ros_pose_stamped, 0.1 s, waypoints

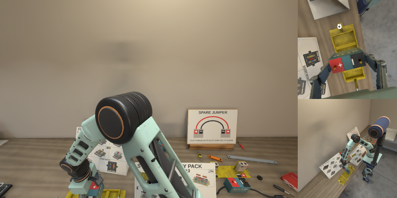R 250 420 140, 0 0 -100, -100 -1 0, 109. Base. Camera 12 136 798, 90 0 -44, 0 -100 0
pose: {position: {x: 0.2504, y: 0.4195, z: 0.1398}, orientation: {x: 0.710, y: -0.705, z: 0.000, w: 0.003}}
gripper: {position: 0.1095}
base: {forward: 0.0000, left: 0.0000, turn_left: 0.000}

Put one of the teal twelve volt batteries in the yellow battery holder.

pose: {position: {x: 0.2502, y: 0.4205, z: 0.0793}, orientation: {x: 0.707, y: -0.708, z: 0.000, w: 0.001}}
gripper: {position: 0.0979}
base: {forward: 0.0000, left: 0.0005, turn_left: 0.000}
